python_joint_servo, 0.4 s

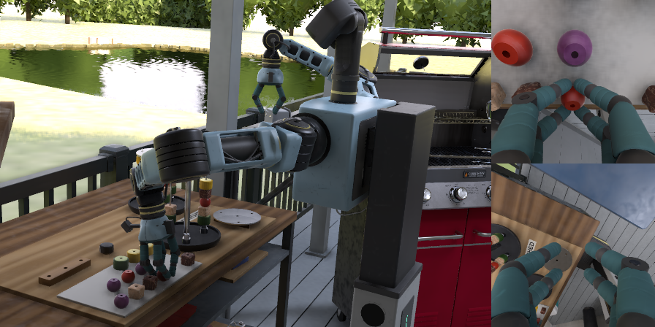R joints 123 68 -98 94 -75 112 -1, 442 -372 339, 0 0 -100, -88 -48 0, 27, tips 19 -22 131, 19 22 131, -19 22 131, -19 -22 131. L joints 102 74 -126 118 -89 76 -44, 337 313 38, -23 -2 -97, 8 -100 0, 2, tips 19 8 131, 19 -10 132, -19 -10 131, -19 9 132. Torso joints 743. Base. Camera -467 1403 639, 47 -85 -24, -87 -50 6
right.servo_j([2.152, 1.180, -1.708, 1.633, -1.315, 1.958, -0.013])
right.gripper.move(0.027)
right.move_thumb(0.019, -0.022, 0.131)
right.move_index(0.019, 0.022, 0.131)
right.move_middle(-0.019, 0.022, 0.131)
right.move_ring(-0.019, -0.022, 0.131)
left.servo_j([1.779, 1.295, -2.191, 2.064, -1.551, 1.331, -0.767])
left.gripper.move(0.002)
left.move_thumb(0.019, 0.008, 0.131)
left.move_index(0.019, -0.010, 0.132)
left.move_middle(-0.019, -0.010, 0.131)
left.move_ring(-0.019, 0.009, 0.132)
torso.move(0.743)
base.move(0.000, 0.000, 0.000)

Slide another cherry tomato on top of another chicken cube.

right.servo_j([2.151, 1.178, -1.708, 1.631, -1.315, 1.958, -0.013])
left.servo_j([1.784, 1.297, -2.188, 2.065, -1.545, 1.338, -0.768])
left.gripper.move(0.000)
left.move_thumb(0.019, 0.002, 0.130)
left.move_index(0.019, -0.001, 0.129)
left.move_middle(-0.019, -0.002, 0.129)
left.move_ring(-0.019, 0.000, 0.129)
